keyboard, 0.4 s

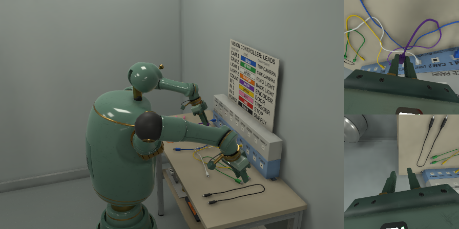R 242 749 1099, 37 91 22, -51 0 86, 31. L 168 845 1786, 39 91 -16, 36 1 93, 15. Base. Camera 1766, -1 40 91, 100 3 0

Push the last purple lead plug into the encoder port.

L> d43 r32 w25 q27 x15
